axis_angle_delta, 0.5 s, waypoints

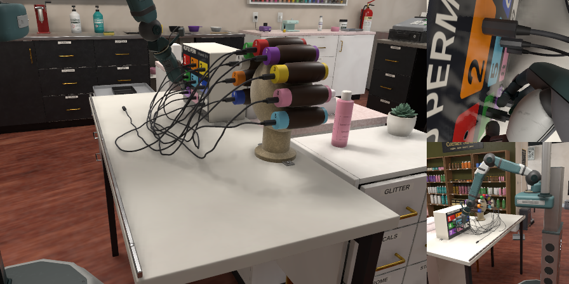R 644 246 108, 62 65 -44, -3 -54 -84, 14, tips 16 26 107, 17 66 109, 7 44 67. Camera 254 -1035 370, 34 87 -36, 93 -36 2

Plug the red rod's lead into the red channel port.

position: -0.7 -1.1 0.9; rotation: -0.08 0.07 -0.99 0.4; gripper: 1.0; thumb: 0.1 0.3 -0.1; index: 0.0 0.0 -0.1; middle: 0.0 -0.1 0.7
